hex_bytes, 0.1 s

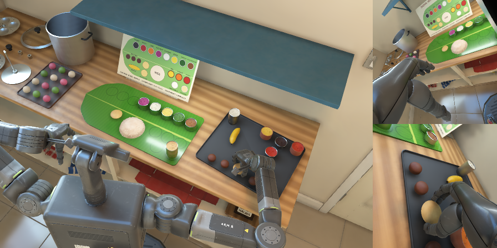R 267 1273 719, -1 100 1, -32 -1 95, 52, tips 15 12 124, 24 79 125, 7 80 125, -10 41 59, -22 40 54. L -392 982 628, 0 100 0, -11 0 -99, 96, tips 15 12 123, 21 -106 124, 4 -106 125, -13 -107 122, -28 -104 102. Base. Camera 1307, 2 80 60, 100 -3 0

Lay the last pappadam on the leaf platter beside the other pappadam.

8027FE7BA8008008009D9800800800800800800800800800800800800800800800800800800800800800000800800800800800800800800800800800800800800800800800800
